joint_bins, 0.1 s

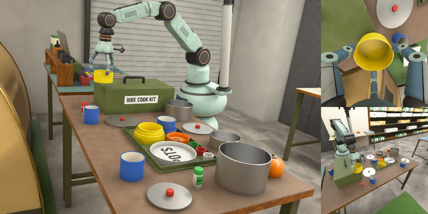R joints -9 36 65 -1 70 -24, 601 99 235, 3 0 -100, 83 56 3, 92, tips 0 -56 147, 47 25 147, -47 25 147. Torso joints 275. Base. Camera 965 1519 490, -43 -86 -28, -90 42 9

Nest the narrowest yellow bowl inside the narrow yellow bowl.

121 125 134 127 126 127 139 128 128 128 128 128 128 128 128 128 128 128 128 128
